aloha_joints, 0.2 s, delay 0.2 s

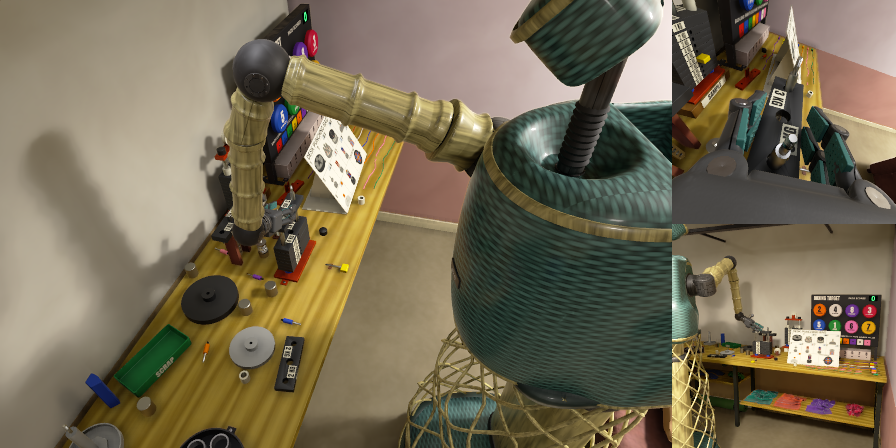R joints 117 6 -6 105 -72 -62 -14, 611 -510 261, -29 -84 -47, -95 33 1, 55. Torso joints 835. Base. Camera 407 550 1194, 3 -72 -69, -100 3 -7
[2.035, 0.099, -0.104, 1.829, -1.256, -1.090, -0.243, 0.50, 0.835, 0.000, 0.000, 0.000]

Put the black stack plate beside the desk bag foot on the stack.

[1.939, 0.098, -0.095, 1.772, -1.269, -1.083, -0.201, 0.41, 0.836, 0.000, 0.000, 0.000]
